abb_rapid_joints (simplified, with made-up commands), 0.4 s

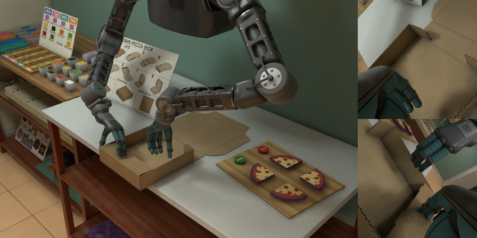R joints 1 31 -43 101 63 -42 -83, 362 -33 922, 34 20 -92, -16 97 16, 96, tips 15 -10 123, 21 106 124, 4 106 125, -13 105 121. L joints 33 55 -85 122 47 -54 -35, 269 143 952, 16 27 -95, 21 93 30, 60, tips 15 -4 125, 21 -78 125, 4 -79 125, -12 -79 121. Torso joints 592. Base. Camera 1133 1084 1793, -62 -62 -49, -71 71 0
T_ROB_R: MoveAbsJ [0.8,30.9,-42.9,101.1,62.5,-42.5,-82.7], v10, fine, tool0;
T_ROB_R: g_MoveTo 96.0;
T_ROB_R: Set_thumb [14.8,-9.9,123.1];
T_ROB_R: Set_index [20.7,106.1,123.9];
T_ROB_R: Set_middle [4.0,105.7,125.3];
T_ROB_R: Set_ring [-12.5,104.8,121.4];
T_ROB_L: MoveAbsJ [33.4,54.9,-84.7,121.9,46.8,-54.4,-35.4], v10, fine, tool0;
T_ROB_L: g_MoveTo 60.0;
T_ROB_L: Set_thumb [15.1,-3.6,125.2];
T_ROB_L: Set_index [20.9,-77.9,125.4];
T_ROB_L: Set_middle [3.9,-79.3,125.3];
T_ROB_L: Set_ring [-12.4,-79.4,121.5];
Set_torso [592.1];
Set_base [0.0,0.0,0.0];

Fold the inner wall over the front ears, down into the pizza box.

T_ROB_R: MoveAbsJ [0.9,30.6,-43.0,100.8,61.1,-42.7,-81.7], v10, fine, tool0;
T_ROB_R: g_MoveTo 86.3;
T_ROB_R: Set_thumb [15.6,-6.4,123.9];
T_ROB_R: Set_index [21.8,107.6,122.8];
T_ROB_R: Set_middle [6.0,98.7,126.3];
T_ROB_L: MoveAbsJ [28.9,55.8,-79.5,122.5,39.7,-50.9,-17.9], v60, fine, tool0;
T_ROB_L: g_MoveTo 42.3;
T_ROB_L: Set_thumb [16.1,-21.9,123.7];
T_ROB_L: Set_index [21.0,-70.4,124.4];
T_ROB_L: Set_middle [3.9,-74.2,124.3];
T_ROB_L: Set_ring [-12.4,-79.2,121.4];
